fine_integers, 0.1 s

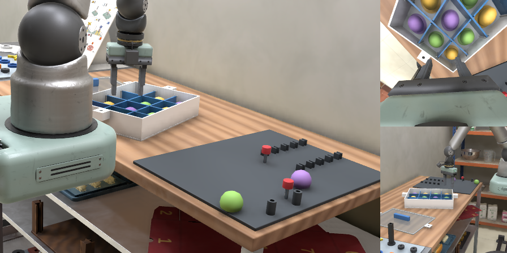R 402 264 116, 0 1 -100, 90 -44 0, 58. Base. Camera -456 -892 499, 65 69 -31, 74 -66 8
40168,26368,11568,-26607,-16607,-25,5837,0,0,0

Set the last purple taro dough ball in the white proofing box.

41421,21001,11668,-26612,-16626,35,5837,1,11,0
